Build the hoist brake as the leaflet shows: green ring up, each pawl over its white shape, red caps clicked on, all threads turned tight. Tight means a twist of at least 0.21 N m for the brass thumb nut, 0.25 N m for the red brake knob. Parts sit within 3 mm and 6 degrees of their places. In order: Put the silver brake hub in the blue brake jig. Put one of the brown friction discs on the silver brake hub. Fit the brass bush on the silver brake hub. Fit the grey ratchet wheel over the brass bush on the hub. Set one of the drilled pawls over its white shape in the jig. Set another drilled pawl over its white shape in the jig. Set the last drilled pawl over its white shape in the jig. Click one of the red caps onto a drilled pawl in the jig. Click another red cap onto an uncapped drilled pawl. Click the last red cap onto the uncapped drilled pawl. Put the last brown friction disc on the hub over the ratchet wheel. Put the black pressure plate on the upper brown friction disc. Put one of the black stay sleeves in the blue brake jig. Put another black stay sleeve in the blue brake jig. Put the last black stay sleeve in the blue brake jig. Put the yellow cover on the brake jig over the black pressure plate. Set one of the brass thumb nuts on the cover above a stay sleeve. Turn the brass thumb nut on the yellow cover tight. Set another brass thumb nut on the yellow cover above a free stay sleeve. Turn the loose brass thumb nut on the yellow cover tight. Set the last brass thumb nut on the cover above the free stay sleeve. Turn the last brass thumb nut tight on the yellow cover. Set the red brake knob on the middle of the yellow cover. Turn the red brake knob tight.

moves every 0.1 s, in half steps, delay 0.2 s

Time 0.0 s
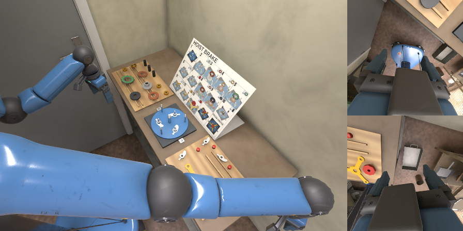C553 R569667275500600500580500440094e491592273 L409667402500600500580500440094e349630353

hold
B501501499
B505502495
B510503489
B515505483
B520507479
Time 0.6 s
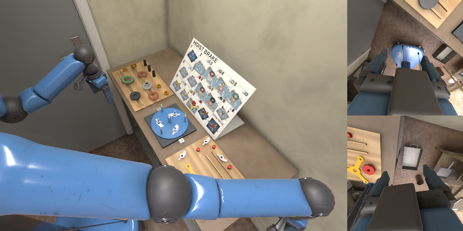C553 R569667274500600500580500439094e491592273 L410667402500600500580500439094e350630354

B524509475
B527510471
B529510468
B531511465
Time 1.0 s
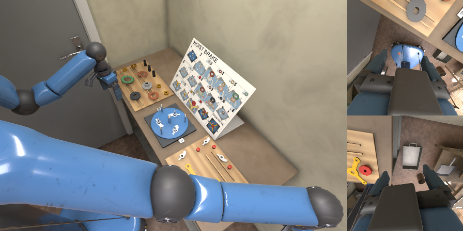C553 R571667269500600500575500434094e493592273 L421667408500600500575500434094e357630362

B533511464
B534511463
B534511463
B533512464
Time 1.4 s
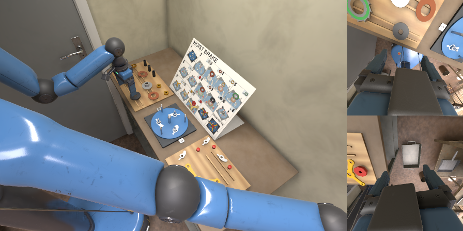C553 R573667261500600500568500426094e495592273 L439667415500600500568500426094e370630376

B532511466
B530510468
B526509470
B522508474
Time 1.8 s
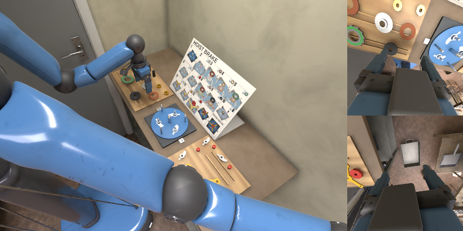C553 R574667252500600500559500419094e498592273 L458667420500600500559500419094e385630389

B519507479
B515505484
B510504489
B505502494
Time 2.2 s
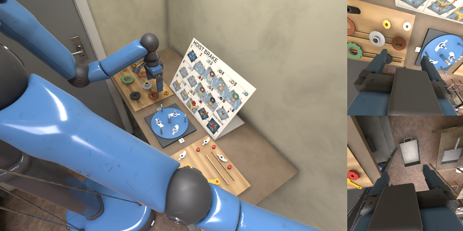C553 R574667246500600500553500415094e500592272 L471667422500600500553500415094e397630398

hold
hold
hold
hold
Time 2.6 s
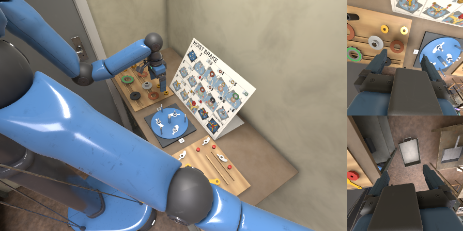C553 R574667244500600500551500414094e500592272 L474667422500600500551500414094e400630400

hold
hold
R497500510500500500460 L494500508500500500460
R493500520500500500460 L485500517500500500460
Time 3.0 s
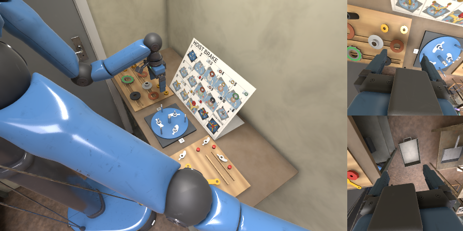C553 R574667244500600500551500414094e500592272 L474667422500600500551500414094e400630399

R484500541500498500460 L470508534500500500460
R476502564 L457518553
R469510588500498500460 L446532567
R466514604500498500460 L442542571500500500460
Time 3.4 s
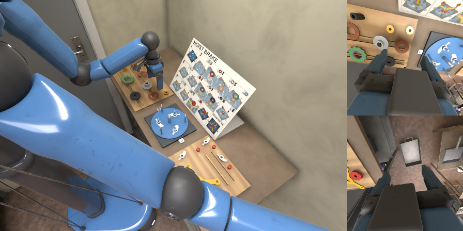C553 R571668251500600500552500415080e497598275 L469669428500600500551500414086e398630400

R462516608500496500474 L448544563
R462516608 L461538548
R464516608500496502500 L476528529
R464516606502496502500 L487516515502498500500
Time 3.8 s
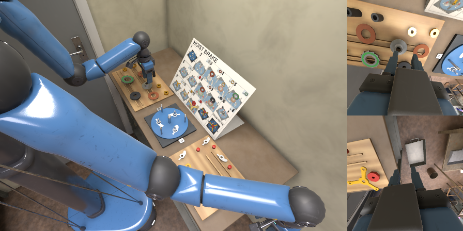C553 R564670274501600499554499416033e486613287 L457678442500600499551499414038e391632401

R464516606502496500500 L494506506
R462516608500496500500
R462516608500496500500
R464516608502496500500
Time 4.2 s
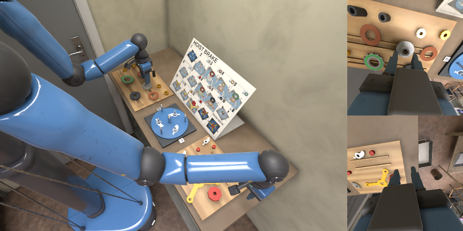C553 R555674298500600500556499417033e477620297 L455681445500600500552500415038e389632402

R466516602502496502500
R467514594
R472514578500498500500
R481512559
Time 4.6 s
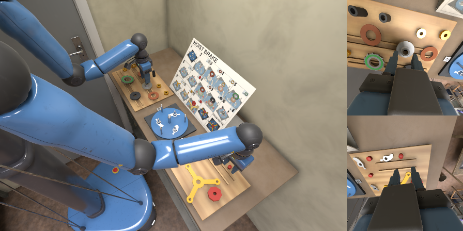C553 R547678321500600500559500419033e470624306 L455681445500600500552500415038e389632402

R488508537
R493504518
hold
hold
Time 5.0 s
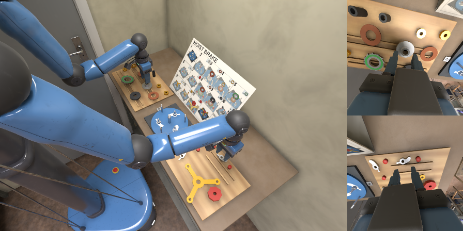C553 R543680333500600499559499419033e467625310 L455681445500600500552500415038e389632402

hold
hold
hold
hold
R500498500
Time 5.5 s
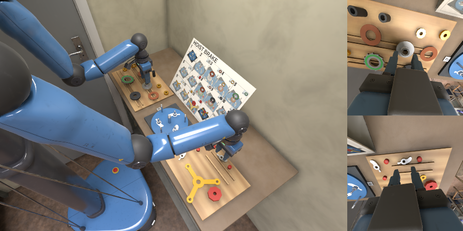C553 R543680333500600500559500419033e467625310 L455681445500600500552500415038e389632402

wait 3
L500514500
L500528500
L500532500
L500532500
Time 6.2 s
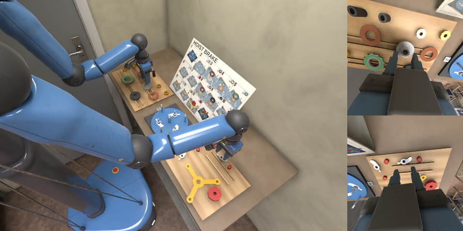C553 R543680333500600500559500419033e467625310 L455682445500600500552500415038e389632402

L500526500
L500518500
L500510500
hold
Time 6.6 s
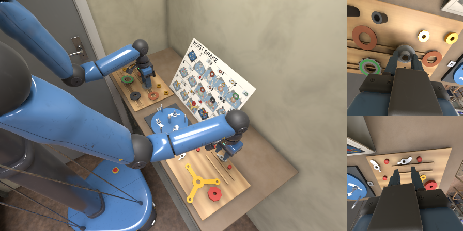C553 R543680333500600500559500419033e467625310 L455689445500600500552500415038e388632401

hold
L500498500500502500480
hold
hold
